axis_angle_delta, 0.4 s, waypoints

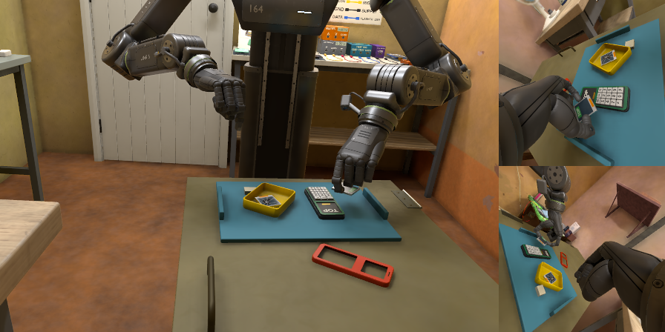R 474 -42 129, 40 31 -86, 51 70 49, 0, tips 18 37 68, 15 40 104, 5 37 63, -9 34 56, -19 33 50. L 505 161 41, 0 1 -100, -86 51 1, 18, tips 14 -18 91, 14 -59 92, 5 -38 53, -8 -36 47, -18 -35 43. Base. Camera 1144 59 331, -92 -10 -38, -13 99 6

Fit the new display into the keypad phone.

right position: 0.0 0.0 0.0; thumb: 0.0 0.0 0.0; index: 0.0 0.0 0.0; middle: 0.0 0.0 0.0; ring: 0.0 0.0 0.0; little: 0.0 0.0 0.0
left position: 2.0 -2.2 -1.1; rotation: -0.01 0.00 -1.00 32.0; gripper: 0.3; thumb: 0.0 -0.6 -0.2; index: 0.1 0.8 -0.3; middle: 0.0 0.0 0.0; ring: 0.0 0.0 0.0; little: 0.1 0.1 0.1
base: 0.0 0.0 0.0
